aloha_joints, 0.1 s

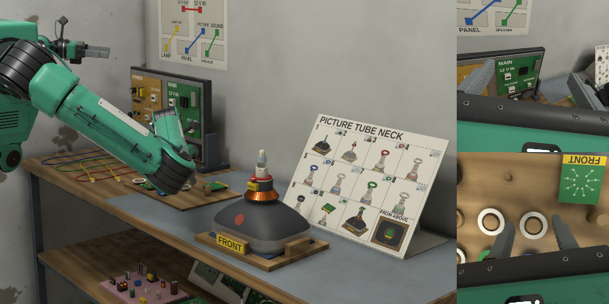R joints 46 31 -62 103 -140 84 45, 602 -115 42, 34 9 -94, 25 -97 0, 56. L joints 21 17 15 136 -126 77 -11, 556 260 397, 85 -52 -10, -52 -85 -2, 110. Torso joints 653. Base. Camera -538 -1754 637, 61 76 -25, 78 -62 0
[0.365, 0.293, 0.270, 2.372, -2.196, 1.337, -0.188, 1.00, 0.805, 0.548, -1.088, 1.803, -2.448, 1.463, 0.791, 0.51, 0.653, 0.000, 0.000, 0.000]

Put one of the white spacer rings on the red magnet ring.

[0.365, 0.293, 0.270, 2.372, -2.196, 1.337, -0.188, 1.00, 0.789, 0.547, -1.096, 1.787, -2.463, 1.438, 0.788, 0.51, 0.653, 0.000, 0.000, 0.000]
